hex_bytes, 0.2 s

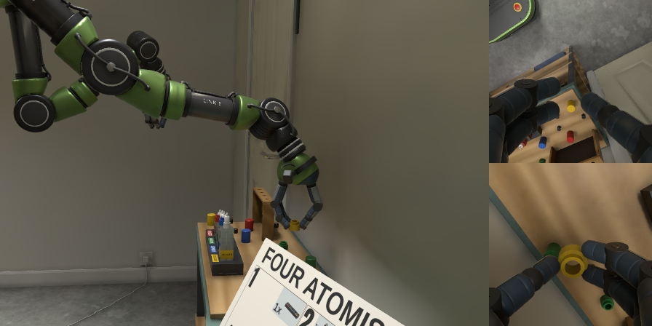R 121 291 978, 0 100 0, -96 0 29, 17, tips 0 -18 145, 12 18 146, -12 16 146. L -261 116 1406, 0 100 0, 44 0 90, 17, tips 0 18 145, 12 -17 147, -12 -16 146. Base. Camera 1251, 0 16 99, 100 -3 0

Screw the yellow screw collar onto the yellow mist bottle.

7FF7F77E1800800800FA28008008008008008008008008008018007E9800800800DD4800800800800800800800800800800800800
